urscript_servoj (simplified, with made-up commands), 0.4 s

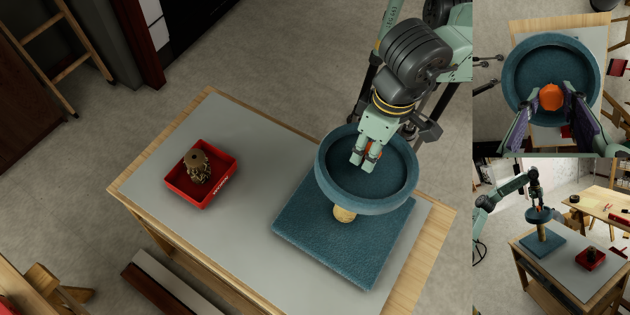R joints -24 114 75 65 73 112 -119, 787 -116 330, 0 0 -100, 95 -32 0, 37. Torso joints 579. Camera 1210 -169 922, -46 -26 -85, -38 92 -8
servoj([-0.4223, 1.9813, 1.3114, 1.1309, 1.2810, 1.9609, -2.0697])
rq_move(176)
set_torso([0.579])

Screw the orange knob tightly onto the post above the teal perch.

servoj([-0.4226, 1.9807, 1.3166, 1.1249, 1.2832, 1.9625, -2.0704])
rq_move(255)
